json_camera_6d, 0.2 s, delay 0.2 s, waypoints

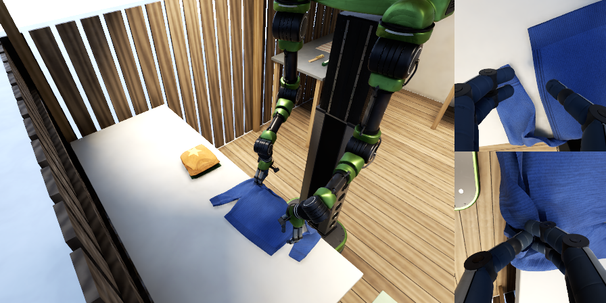R 175 163 1477, -20 89 41, -64 20 -74, 0, tips 0 -5 145, 12 2 148, -12 6 147. L 251 347 1157, -15 82 56, -40 -57 72, 36, tips 0 27 146, 12 -26 146, -12 -26 147. Base. Camera 1134, -5 -75 -66
{"right": {"position": [0.175, 0.163, 1.477], "rotation": [0.740, 0.411, -0.532, -0.643, 0.201, -0.739], "gripper": 0.000, "thumb": [0.000, -0.005, 0.145], "index": [0.012, 0.002, 0.148], "middle": [-0.012, 0.006, 0.147]}, "left": {"position": [0.251, 0.347, 1.157], "rotation": [-0.906, 0.111, -0.409, -0.397, -0.566, 0.723], "gripper": 0.036, "thumb": [0.000, 0.027, 0.146], "index": [0.012, -0.026, 0.146], "middle": [-0.012, -0.026, 0.147]}, "base": [0.000, 0.000, 0.000]}

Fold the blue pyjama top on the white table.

{"right": {"position": [0.175, 0.163, 1.477], "rotation": [0.740, 0.411, -0.532, -0.644, 0.205, -0.737], "gripper": 0.000, "thumb": [0.000, 0.019, 0.131], "index": [0.012, -0.018, 0.136], "middle": [-0.012, -0.015, 0.136]}, "left": {"position": [0.221, 0.367, 1.158], "rotation": [-0.825, 0.238, -0.512, -0.546, -0.565, 0.618], "gripper": 0.037, "thumb": [0.000, 0.027, 0.146], "index": [0.012, -0.026, 0.147], "middle": [-0.012, -0.027, 0.147]}, "base": [0.000, 0.000, 0.000]}
